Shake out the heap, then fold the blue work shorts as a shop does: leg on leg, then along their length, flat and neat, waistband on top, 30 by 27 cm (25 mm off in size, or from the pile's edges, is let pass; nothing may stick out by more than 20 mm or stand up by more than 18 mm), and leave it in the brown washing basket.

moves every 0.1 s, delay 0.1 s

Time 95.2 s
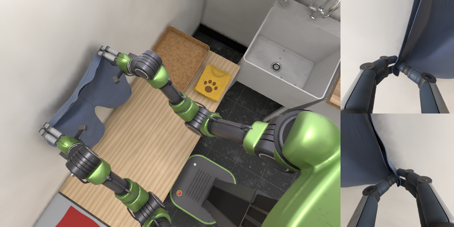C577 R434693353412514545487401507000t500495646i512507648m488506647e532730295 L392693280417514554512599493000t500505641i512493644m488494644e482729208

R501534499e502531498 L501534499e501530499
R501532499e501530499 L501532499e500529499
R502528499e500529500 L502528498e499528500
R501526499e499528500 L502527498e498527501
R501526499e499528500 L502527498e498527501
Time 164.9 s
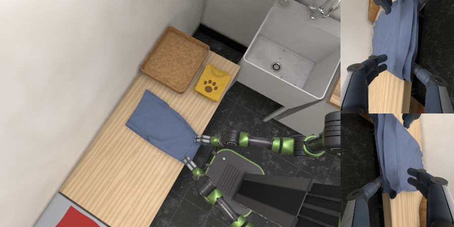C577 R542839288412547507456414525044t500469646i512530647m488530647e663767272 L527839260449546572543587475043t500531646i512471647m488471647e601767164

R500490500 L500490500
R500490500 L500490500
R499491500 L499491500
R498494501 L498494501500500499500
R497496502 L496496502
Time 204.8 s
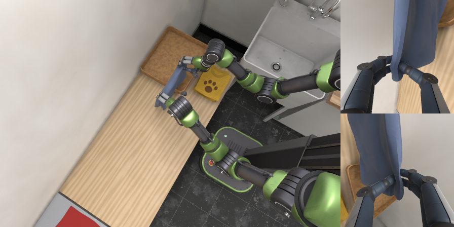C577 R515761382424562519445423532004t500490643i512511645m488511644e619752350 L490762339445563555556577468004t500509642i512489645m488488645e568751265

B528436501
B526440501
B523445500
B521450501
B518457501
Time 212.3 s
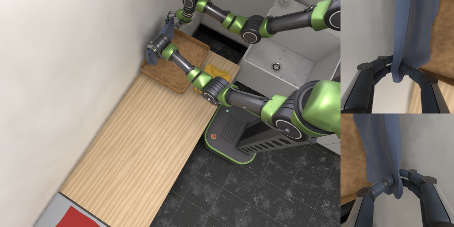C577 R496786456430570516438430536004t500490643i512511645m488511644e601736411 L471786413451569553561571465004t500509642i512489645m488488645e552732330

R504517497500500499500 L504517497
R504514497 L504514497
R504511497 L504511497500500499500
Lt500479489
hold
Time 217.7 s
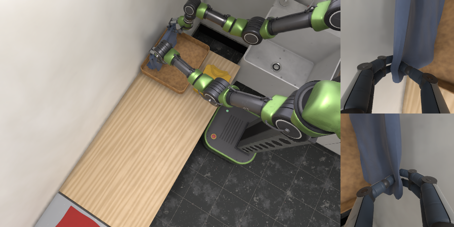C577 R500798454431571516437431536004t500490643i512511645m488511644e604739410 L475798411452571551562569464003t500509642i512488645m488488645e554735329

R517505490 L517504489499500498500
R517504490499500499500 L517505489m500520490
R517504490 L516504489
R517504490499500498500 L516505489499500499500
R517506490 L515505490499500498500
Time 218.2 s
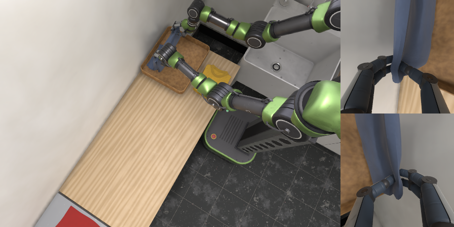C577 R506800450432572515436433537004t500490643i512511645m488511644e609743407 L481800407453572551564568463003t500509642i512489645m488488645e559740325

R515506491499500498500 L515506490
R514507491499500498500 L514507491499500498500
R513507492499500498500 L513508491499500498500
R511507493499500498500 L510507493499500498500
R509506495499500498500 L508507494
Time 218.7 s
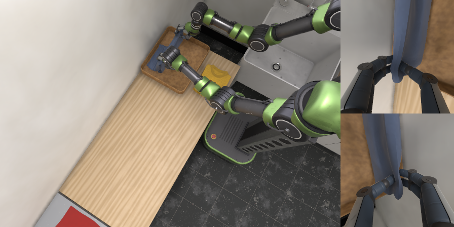C577 R512803447434574514434435538004t500490643i512511645m488511644e613746404 L487803404455574550565565462003t500509642i512489645m488488645e563742322

R506504497 L505504496
hold
R502500499
hold
hold
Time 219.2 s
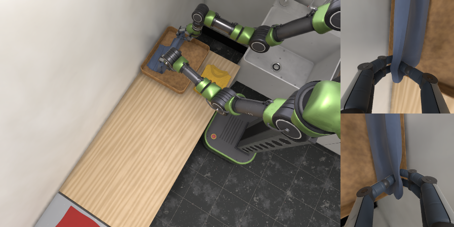C577 R513805446435575513433436539004t500490643i512511645m488511644e614746404 L488805403456575549566565462003t500509642i512489645m488488645e563743322

R503501498 L503501497499500499500
R505504497499500499500 L506504496499500498500
R509508495499500497500 L510508493498500497500
R512511493498500496500 L513511492498500496500
R515513491498500496500 L515514490498500496500
R516515490497499496500 L516515490498500495500t500479488
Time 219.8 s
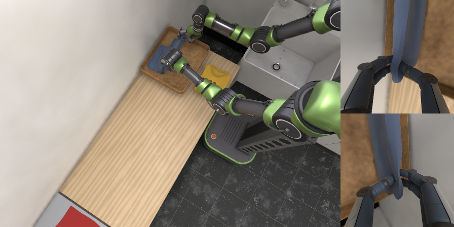C577 R516808444438577512431439540004t500490643i512511645m488511644e615747403 L491808401458577548568561460003t500509642i512489645m488488645e564744321

R517516490497499495500 L517517489497500495500
R517517490497499495500 L517517489497500495500
R518517490498500495500 L518517489497500495500
R518517490498500495500 L518517489497500495500
R518517489498500495500 L518517489497500495500
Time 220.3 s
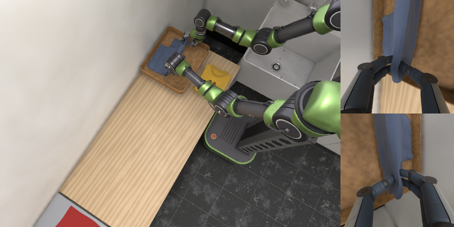C577 R523815441443582509428445541004t500490643i512511645m488511644e618748402 L498815397464582545572555458003t500509642i512489645m488488645e566745319

R518517489497500495500 L518517488497500495500
R517517489497500495500 L517517489498500495500
R517517490497500496500 L517516489498500495500
R517516490497500496500 L517516489498500496500
R516515491498500496500 L516515490498500496500
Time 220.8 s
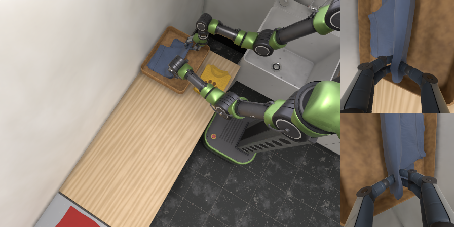C577 R529822437448585506424451543004t500490643i512511645m488511644e620749401 L505822394469585542576549457003t500509642i512489645m488488645e568747318

R514512492498500496500 L514513491498500497500
R511509494 L510509493498500497500
R507506496 L507506495
hold
hold
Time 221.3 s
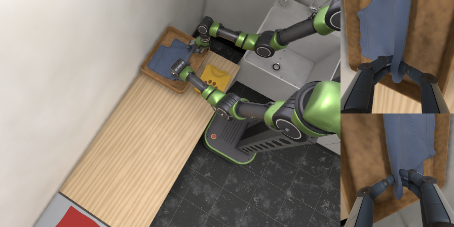C577 R533826435451587504423454544004t500490643i512511645m488511644e622750400 L509826391472587540577545456003t500509642i512489645m488488645e570747317

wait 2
R504501498 L503501497
R507503496499500499500 L505503496
R509505495 L507505495500501499500
R510506494 L508506494
R510506494 L508506494
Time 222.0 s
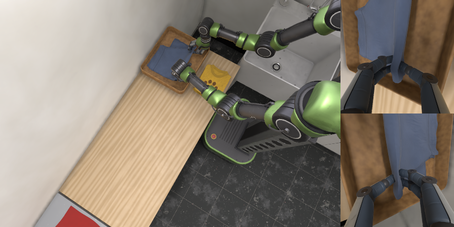C577 R535827434451587504422455544004t500490643i512511645m488511644e623751399 L510827391472587540577545455003t500509642i512489645m488488645e570748316

R509506494500500499500 L509506494
R509506494 L508506494
R509506495 L508506495
R507504496 L506504496500500499500
L504502497
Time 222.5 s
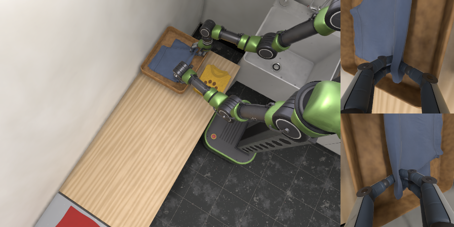C577 R538830432452588503422456544004t500490643i512511645m488511644e625752398 L513830389473588540577545455003t500509642i512489645m488488645e572749314

R502500499499500500500
hold
hold
hold
Rt500523487i500482492 Lt500480489i500519491m500520491
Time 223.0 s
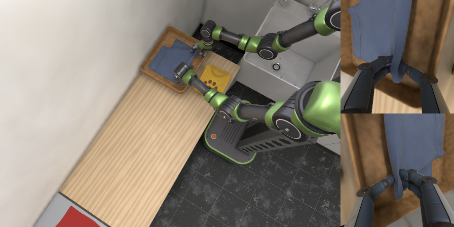C577 R539831431452588503422456545004t500490643i512511645m488511644e625752398 L514831388474588540578544455003t500509642i512489645m488488645e572749314

R501498499t500514492i500489495m500490495 L501498499t500488494i500512495m500512495
R501497499t500497500i500504500m500504500 L501497499t500504501i500497499m500497499
Rt500485502i500514502m500514502 Lt500516503i500487501m500487501
R501497500t500483503i500516502m500516503 L501497499t500518503i500485501m500485501
Rt500483503i500513502m500514502 Lt500517503i500487502m500487502
Rt500493501i500506501m500506501 Lt500508502i500494501m500494501
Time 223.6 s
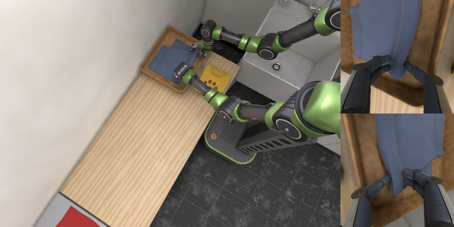C577 R539830431452588503422456545035t500473646i512525647m488525647e626752398 L514830388474588540578544455034t500526645i512475646m488475646e573749314

Rt500499500i500501500m500501500 Lt500501500m500499500
hold
Rt500502500 Li500501500
hold
Lt500499500
R501498499 L501499499
R503497497501500500500 L503497498500500501500
R505495496 L505495496
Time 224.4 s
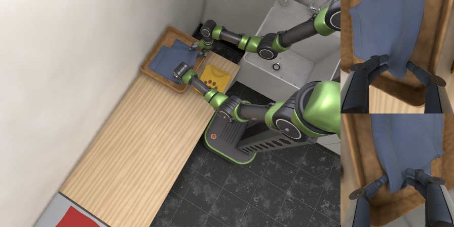C577 R539830432452588503422456545037t500473646i512526647m488526647e626752398 L514830388474588540578544455036t500527645i512474647m488474646e573749314

R508492494501501501500 L509492494500499502500
R511490492502501502500 L512489493
R514487490 L515487491501499503500
R516486490502500503500 L516486491502500503500
R517485489502500504500 L517486490502500504500
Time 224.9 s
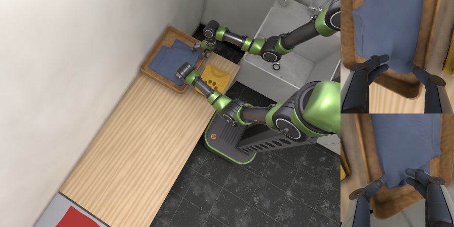C577 R543826429451587505423454544037t500473646i512526647m488526647e632754394 L518826386471587540577546456036t500527645i512474647m488474646e579752309

R517485490503500504500 L517485490503500504500
R516485490503500505500 L516485490503500504500
R516485490503500504500 L516484490503500505500
R516485490503500505500 L516484490503500505500
R516484490503500505500 L516484490503500505500
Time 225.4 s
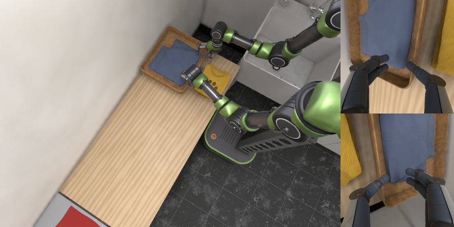C577 R549820425446584508426448543036t500473646i512526647m488526647e643756388 L524820382466583543574552458036t500527645i512474647m488474646e587755301

R516484490503500506500 L516484491503500505500
R515484490503500506500 L516484491503500505500
R515484490503500506500 L516484491503500506500
R515483490503500505500 L516484490503500506500
R515483490503500505500 L515484491504500506500
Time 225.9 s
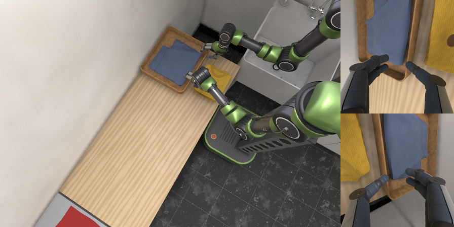C577 R555814422440579511430441541036t500473646i512526647m488526647e653757383 L530814379460579546570559460036t500527645i512474647m488474646e594757293

R515483491504500505500 L515483491504500505500
R515483491504500506500 L515483491504500505500
R515484491504500506500 L515483491503500505500
R515484491503500505500 L514484491503500505500
R514485492503499505500 L513485492503500505500
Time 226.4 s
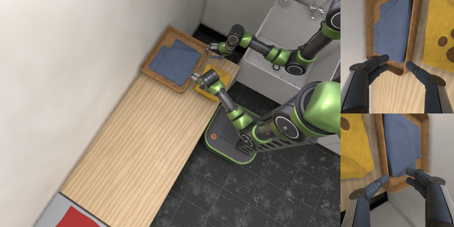C577 R560808419434574515435434538036t500473646i512526647m488526647e663756378 L536807376454574550566566463036t500527645i512474647m488474646e600757285

R511487493502500504500 L511487493503500505500
R509490495502500503500 L509489495
R505493496501500502500
L503496498
hold
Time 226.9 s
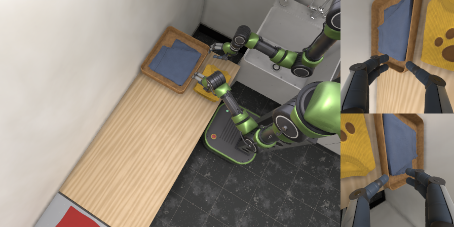C577 R563804417431571516437431536036t500473646i512526647m488526647e668756376 L539804374451571551563569464036t500527645i512474647m488474646e603757281

hold
L496502501499500499500
L491504503497500498500
L483507506496499496500
L477510509494499494500
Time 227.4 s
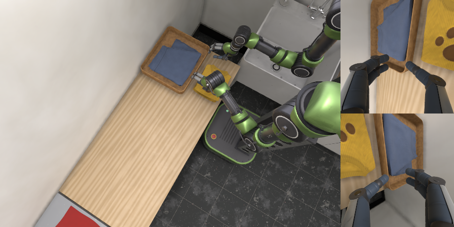C577 R563804417431571516437431536036t500473646i512526647m488526647e668756376 L536805375453573550564567463036t500527645i512474647m488474646e601757283

L473514510493498492500
L471516511492498491500
L470517511491498491500
L471517511491498491500
L472517510491498491500
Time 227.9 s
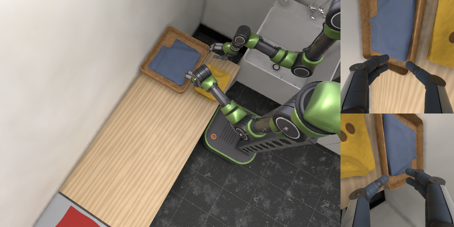C577 R563804417431571516437431536036t500473646i512526647m488526647e668756376 L525811379460582541572555458036t500527645i512474647m488474646e590756297

L473517510491498491500
L474517509490498491500
L475517509490498492500
L476518508490498492500
L478519508490498492500
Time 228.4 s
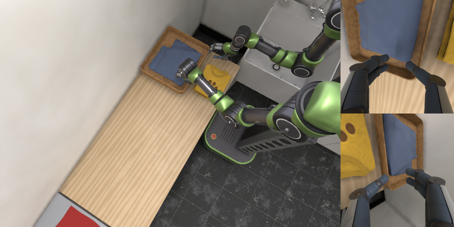C577 R563804417431571516437431536036t500473646i512526647m488526647e668756376 L515819383470591529579541454036t500527645i512474647m488474646e576751311

L481520507491498492500
L485520506492499493500
L489519505494499494500
L493516503495500495500
L497511501
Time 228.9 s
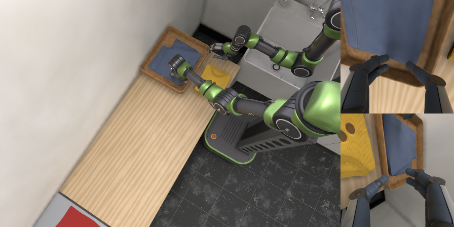C577 R563804417431571516437431536036t500473646i512526647m488526647e668756375 L509827385479596519583528452036t500527645i512474647m488474646e563742324

hold
hold
hold
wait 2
L500502499
L501504499
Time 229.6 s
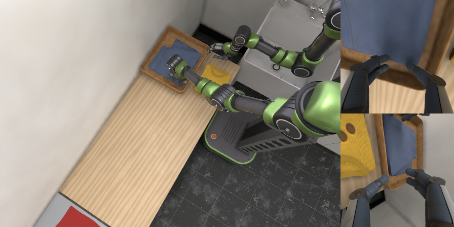C577 R563804417431571516437431536036t500473646i512526647m488526647e668756375 L508829385480596517583526451036t500527645i512474647m488474646e561740326

L501506499
L501507499
L501507500
L501507500
L500507500
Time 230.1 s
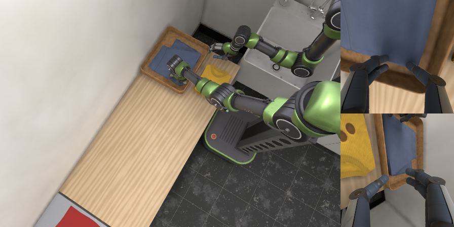C577 R563804417431571516437431536036t500473646i512526647m488526647e668756375 L509831385480596517583526451036t500527645i512474647m488474646e560739327

L501506499
L501506499
L501505499
L501504499
L501504499
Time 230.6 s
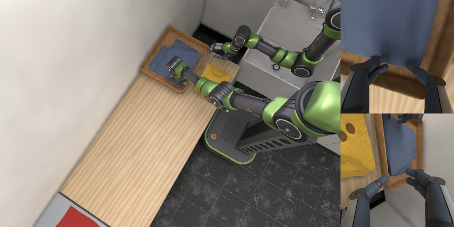C577 R563804417431571516437431536036t500473646i512526647m488526647e668756375 L509834385480596517583526451036t500527645i512474647m488474646e559738328

L500504499
L500504499
L501504499
L501504499
L501503499t500501501
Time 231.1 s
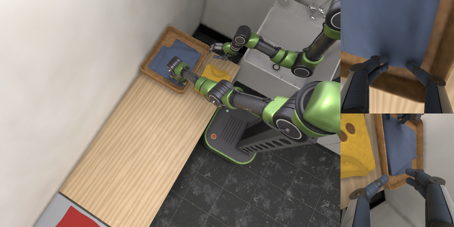C577 R563804417431571516437431536036t500473646i512526647m488526647e668756375 L508836385480596517583526451035t500527645i512474647m488474646e558736329

hold
hold
hold
R501499499 L501496499
L501491499501499500500t500502500
R502498499 L501484499501499501500
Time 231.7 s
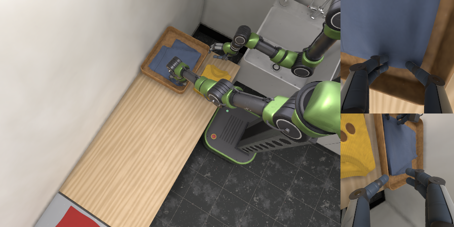C577 R563804417431571516437431536036t500473646i512526647m488526647e668756375 L509836385480596517583526451035t500527646i512474647m488474646e558737329

R502497499 L501479498
R502497498 L501475498502500502500
R502497498 L503474498503500503500t500499500
R503497498500500501500 L505474497505500504500
R503496498 L509475495506501506500
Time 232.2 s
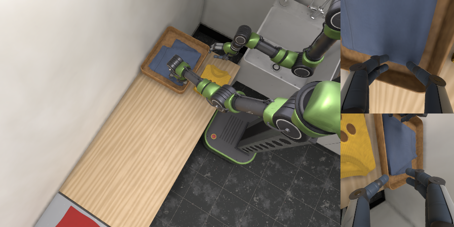C577 R564803417431571516437431536036t500473646i512526647m488526647e669755375 L509828385478596519583529452036t500528646i512474647m488474646e565743322

R503496498 L513477493507501506500
R503496498501500501500 L516478492508501507500
R503496498 L518479492508501507500
R503496498501500502500t500498500i500503500m500502500 L519479491508501507500t500502500i500497500m500498500
R503496498 L520480491508502507500
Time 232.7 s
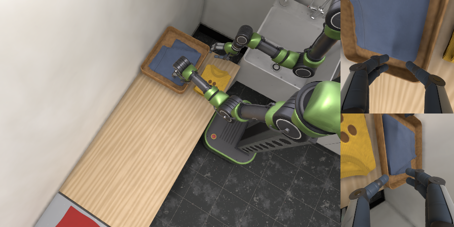C577 R565802416430570517438430535037t500473646i512526647m488526647e670755374 L514819383470591529580540455036t500527646i512474647m488474646e576751311

R503497498t500496500i500504500m500503500 L520480491507502507500t500504500i500496500m500497500
R503497498t500496500i500504500m500504500 L520481490507502507500t500504500i500496500m500496500
R503497498501500501500 L520482490507501507500
R503497498t500495500i500505500m500505500 L520482489507501507500t500505500i500495500m500494500
R503496498501500502500t500497500i500503500 L521483489507501507500i500497500m500496500
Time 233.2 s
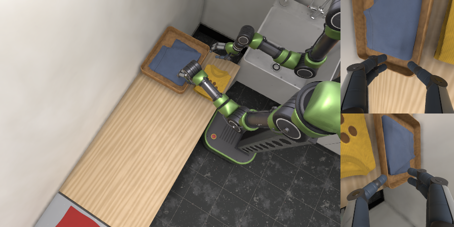C577 R566800416429568517439429535046t500468646i512531647m488531647e672755374 L521812380462585538574552458045t500532646i512469647m488469647e587755300

R503496498t500494500i500506500m500506500 L521483489506501507500t500506500i500494500m500494500
R503496498t500497500i500503500m500504500 L522483488506501507500t500503500i500496500m500497500
R503496499501500501500t500493500i500507500m500507500 L523484488506501508500t500507500i500493500m500493500
R503496499501500501500t500497500i500504500m500504500 L524484487507502508500t500503500i500496500m500496500
R503496499t500493500i500507500m500507500 L525485487507502508500t500507500i500493500m500493500
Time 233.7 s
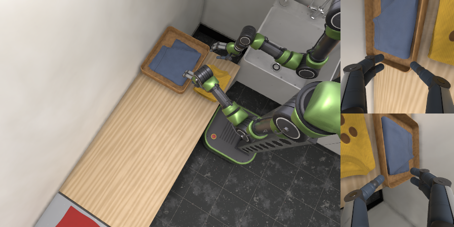C577 R567799415428567517441427534060t500461646i512538647m488538647e673754373 L529805376455577545568562461060t500539646i512462647m488462647e597757289

R504497498501500501500t500496500i500504500m500504500 L525485486507502507500t500504500i500496500m500496500
R504497498t500493500i500507500m500507500 L525486487506501507500t500507500i500493500m500493500
R503497498501500501500t500496500i500504500m500504500 L524488487506501506500t500504500i500496500m500496500
R502497499t500495500i500505500m500505500 L521490489505501505500t500505500i500495500m500495500
R502497499500500501500 L517492491504501504500
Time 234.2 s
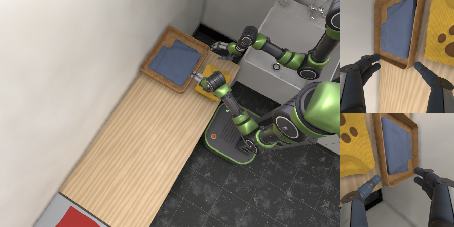C577 R568798415427566518441426534075t500453646i512545647m488545647e675754372 L538799371449568552561572466075t500547646i512455647m488455647e606756276

R502498499500500501500 L511495494
hold
hold
hold
hold
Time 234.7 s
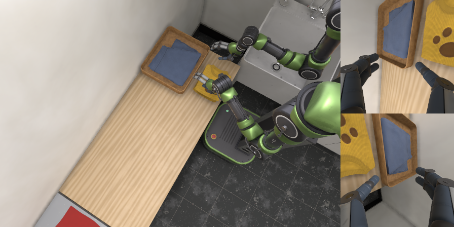C577 R568797415427565518442426533080t500451646i512548647m488548647e676754372 L542798370447565554558574467079t500549646i512452647m488452647e608756273

R495501503500500499500
R490503506499500497500
R483506510498501495500
R477509514498501493500
R473512517497502491500
R471514519497502490500
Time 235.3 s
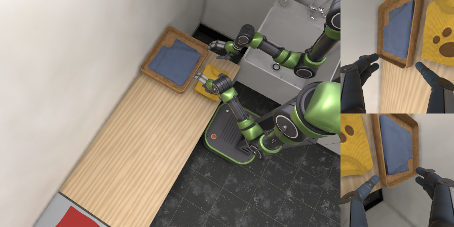C577 R563800418430569518439429535080t500451646i512548647m488548647e666756377 L542798369447566554558574467079t500549646i512452647m488452647e608756273

R471515519497502490500
R471516519497502490500
R472516519497502489500 L501499499
R473517519496502489500
R475517519496502489500
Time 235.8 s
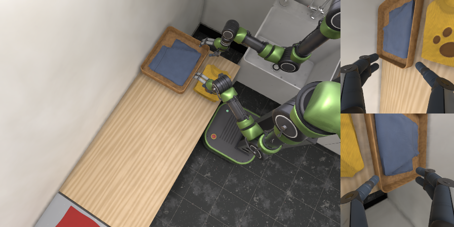C577 R551806425441579516430440540080t500451646i512548647m488548647e647757386 L542798370447566554558574467079t500549646i512452647m488452647e608756273

R476518519497502490500
R477519520497502489500
R478520520497502488500
R479520520497502487500
R480521519498502487500
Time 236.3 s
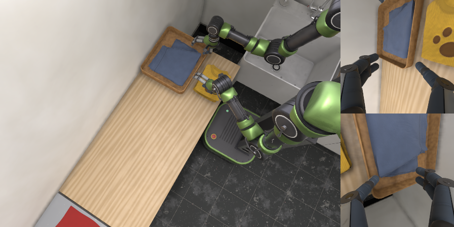C577 R542815433454588514423453544080t500451646i512548647m488548647e629753395 L542798369447566554558574467079t500549646i512452647m488452647e608756273

R483522516498502488500
R486522513498501489500
R490520509498501492500
R493517505498500494500
R497512502
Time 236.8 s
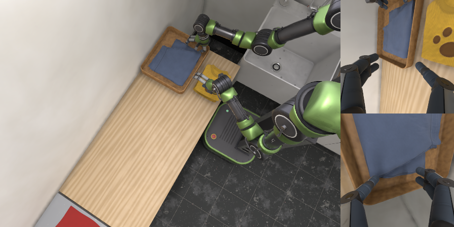C577 R536823439468594512418467547080t500451646i512548647m488548647e614746403 L542798370447566554558574467079t500549646i512452647m488452647e608756273

R499506500499500498500
hold
hold
hold
hold
R501500500
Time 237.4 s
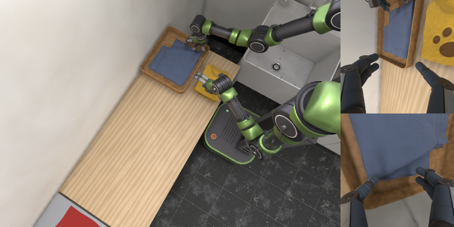C577 R535826439471595511417469547080t500451646i512548647m488548647e611745404 L542798369447566554558574467079t500549646i512452647m488452647e608756273

R501503500
R501505500
R501507499
R501507499
R501507499
R500507500
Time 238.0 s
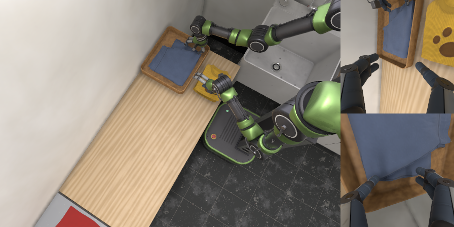C577 R535828439471595511417469547080t500451646i512548647m488548647e611744404 L542798369447566554558574467079t500549646i512452647m488452647e608756273

R500507500
R500506500
R501506499
R501505499
R502505499
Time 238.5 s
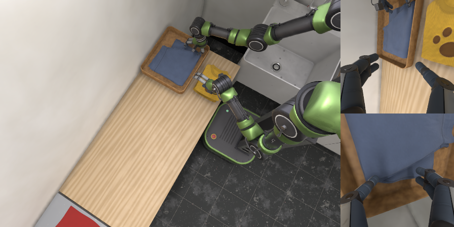C577 R535831439471595511417469547080t500451646i512548647m488548647e609743405 L542798369447566554558574467079t500549646i512452647m488452647e608756273

R501505499
R501505500
R501505500
R501505500
hold
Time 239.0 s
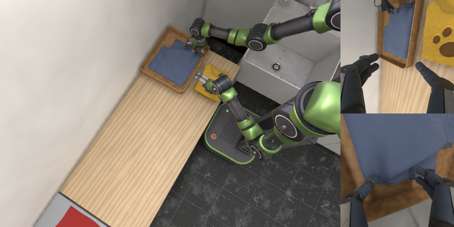C577 R535833439471595511417469547080t500451646i512548647m488548647e608743405 L542798369447566554558574467079t500549646i512452647m488452647e608756273

R501502499
R501501499t500499499
hold
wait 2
R501495500
R501489499500500501500
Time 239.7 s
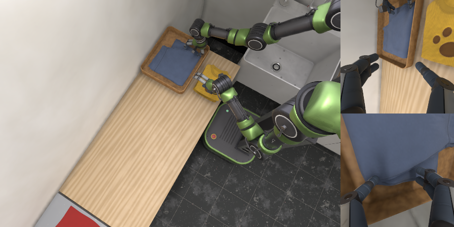C577 R535834439471595511417469547079t500451645i512548647m488548647e608743405 L542798369447566554558574467079t500549646i512452647m488452647e608756273

R501481499501500502500
R502475499t500499501
R503471498501500504500
R505469496502500506500t500500501
R510469492502499509500t500501500
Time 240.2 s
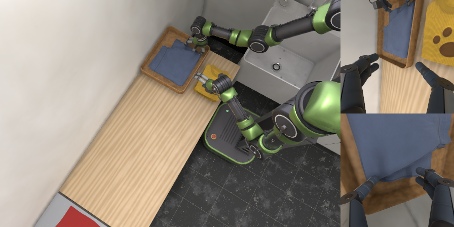C577 R535826439468594512418467547081t500450646i512548647m488548647e614747402 L542798369447566554558574467079t500549646i512452647m488452647e608756273

R514470488502499510500
R519471484502498511500
R522473482503498512500
R524475481503498512500
R524477481503498511500
